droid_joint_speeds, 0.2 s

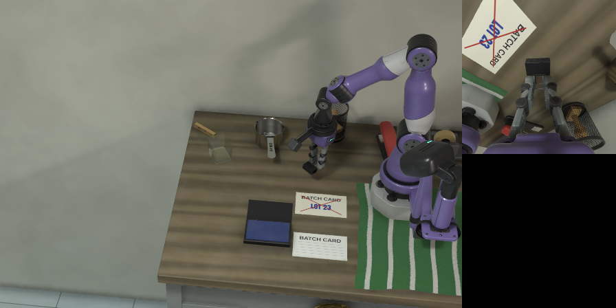R joints 6 -1 136 6 44 -59, 213 -43 70, 0 -8 -100, 75 -66 6, 13. Camera 295 1417 1358, 7 -75 -66, -99 -11 1

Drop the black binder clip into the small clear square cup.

[-0.10, 0.14, -0.44, 0.23, 0.05, -0.77, 0.89]
